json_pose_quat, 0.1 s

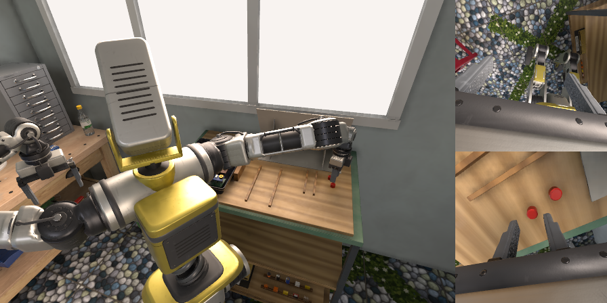R -87 -687 74, 1 0 -100, 29 -96 0, 38. L 290 230 278, 0 0 -100, 0 -100 0, 110. Base. Camera -480 136 768, 68 -48 -56, -60 -80 -5
{"right": {"position": [-0.087, -0.687, 0.074], "rotation": [0.000, -0.989, -0.148, -0.003], "gripper": 0.038}, "left": {"position": [0.290, 0.230, 0.278], "rotation": [0.000, 1.000, 0.001, 0.002], "gripper": 0.110}, "base": [0.000, 0.000, 0.000]}

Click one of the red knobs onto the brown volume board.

{"right": {"position": [-0.086, -0.687, 0.070], "rotation": [0.001, -0.989, -0.148, -0.001]}, "left": {"rotation": [-0.001, 1.000, 0.000, 0.002]}}
